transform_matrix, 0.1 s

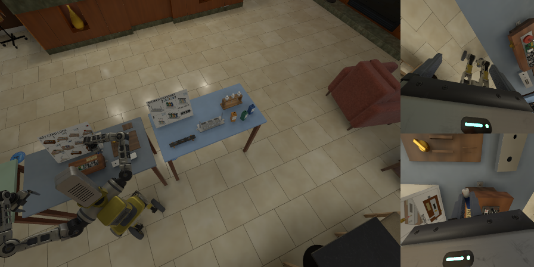R 485 -225 126, 0 0 -100, -97 26 0, 13. L 400 300 335, 0 0 -100, 20 -98 0, 110. Base. Camera -641 -262 1642, 30 -38 -87, -79 -61 -1
right matrix: -0.261 -0.965 -0.001 0.485 -0.965 0.261 -0.001 -0.225 0.002 0.000 -1.000 0.126; gripper: 0.013
left matrix: 0.980 0.200 0.003 0.400 0.200 -0.980 0.004 0.300 0.004 -0.004 -1.000 0.335; gripper: 0.110
base: 0.000 0.000 0.000

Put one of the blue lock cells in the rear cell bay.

right matrix: -0.360 -0.933 -0.001 0.489 -0.933 0.360 -0.001 -0.167 0.002 0.000 -1.000 0.133; gripper: 0.000
left matrix: 0.980 0.200 0.003 0.400 0.200 -0.980 0.003 0.300 0.004 -0.003 -1.000 0.335
